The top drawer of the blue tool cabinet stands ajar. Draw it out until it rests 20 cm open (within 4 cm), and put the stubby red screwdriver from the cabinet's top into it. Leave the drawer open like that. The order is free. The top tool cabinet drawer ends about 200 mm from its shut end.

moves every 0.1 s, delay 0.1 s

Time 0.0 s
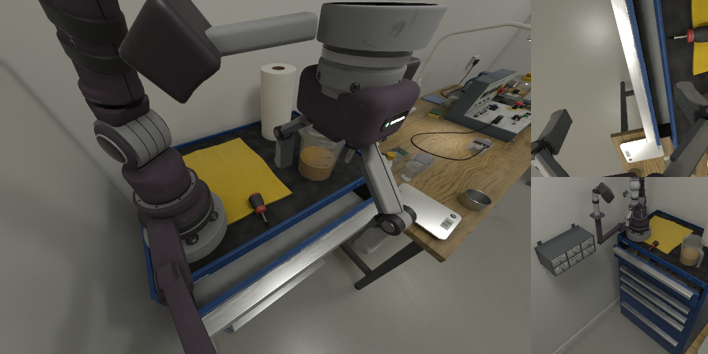C546 R512535273500600500449500586092e470490294

hold
R499506501
R499515501
R498530503
R497544504
R495554505
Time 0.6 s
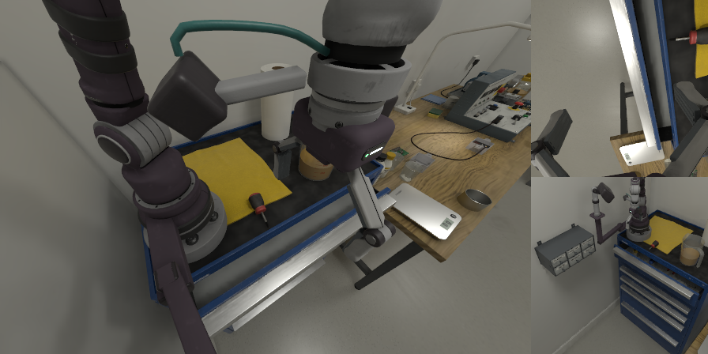C546 R512544274500600500449500586092e470490296

R494559505
R494561505
R495561505
R495561505
R495561505
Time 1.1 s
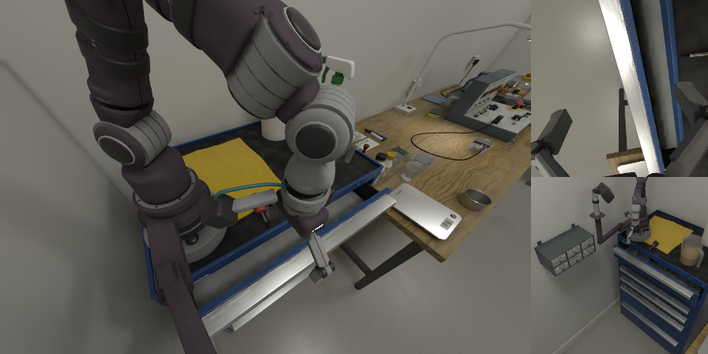C546 R509570276500600500449500586092e477493295

R495561504
R497561503
R498560502
R499560501
R499555500
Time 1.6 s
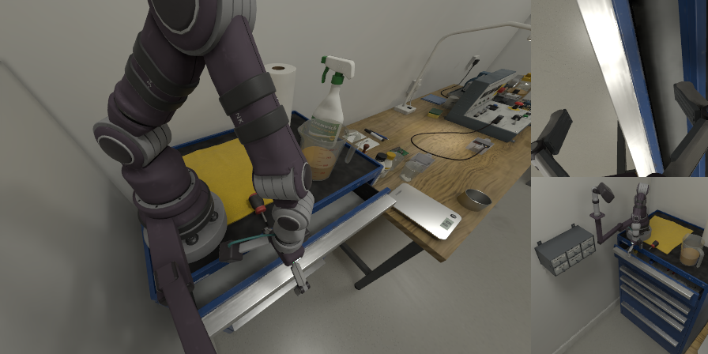C546 R508595278499600500449500586092e490503292

R500549500
R500539500
R500532500
R500521500
R500511500
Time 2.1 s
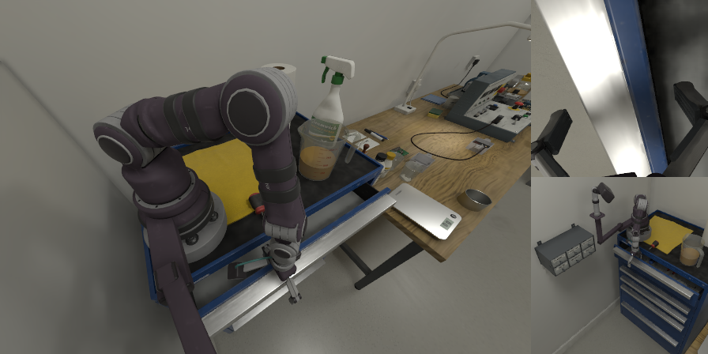C546 R508614278500600500449500586092e500521288

hold
hold
R501500499
R504500494
R508500488499499500500
R511499482499499499500
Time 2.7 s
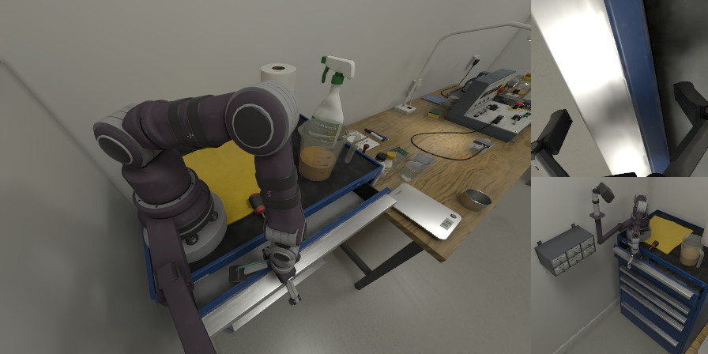C546 R509615277500600500449500586092e500523287

R514499477498500499500
R519498468497500498500
R524498461496500498500
R526498457496500497500
R527498455496500497500
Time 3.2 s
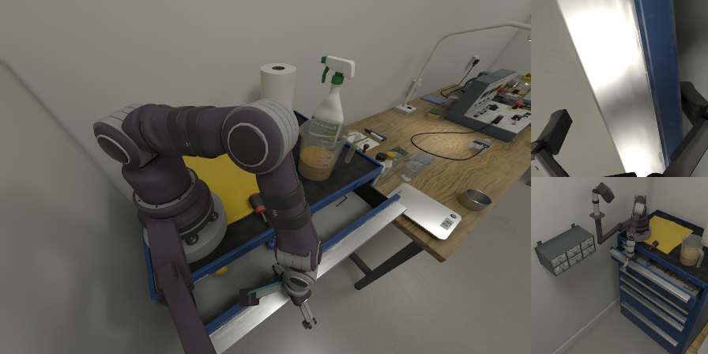C546 R515615267501600497448503586092e500525283

R527498456496500497500
R526498458496500498500
R521498466497500498500
R516499475
R509499486498500498500
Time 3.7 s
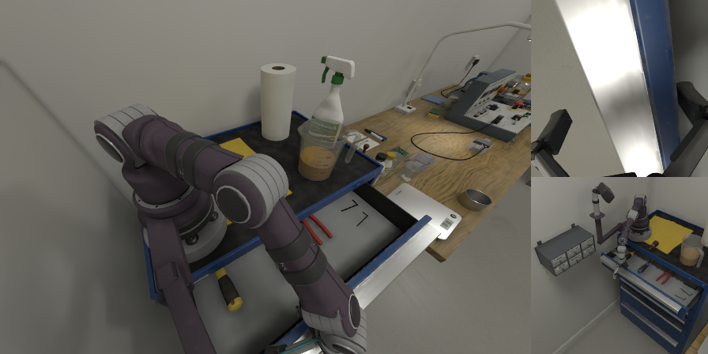C546 R525614248504600493449508585092e497536275

hold
R502500498
hold
R501500499500500500500
hold
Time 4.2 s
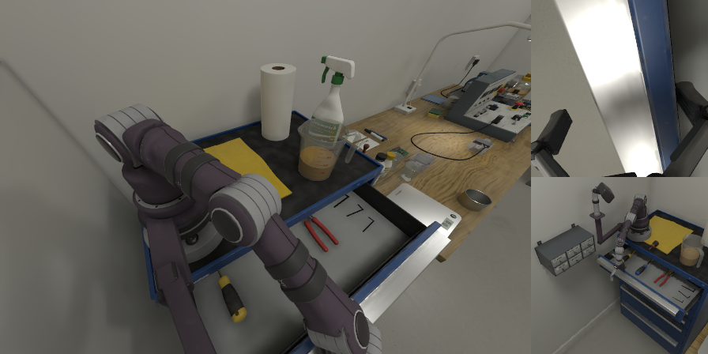C546 R528614245505599491449510585092e495540274

hold
hold
R499489502
R498477506500499500500
R494461514501496501500
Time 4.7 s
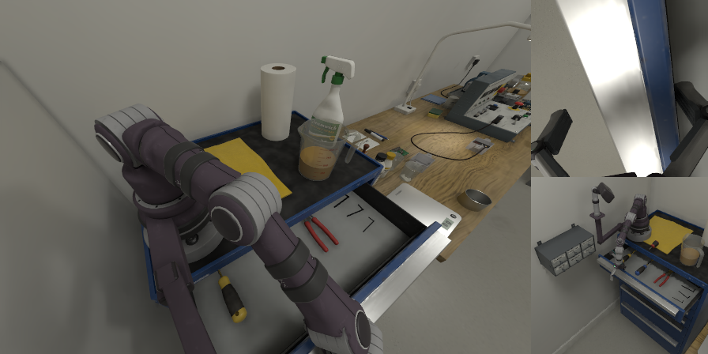C546 R527612245505599491449510585092e496539274

R491453524501492501500
R488454537502484502500
R486460549502476502500
R484466557502471503500e490452538
R483468560501468503500e484456538
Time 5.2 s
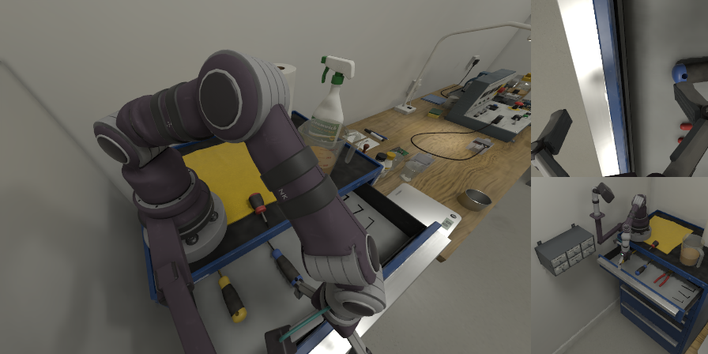C546 R523594259505600493432508573092e497516283

R482470561501467503500
R480473561501465503466
R477477561502464503500
R473480561502463503500
R469485561502463503500
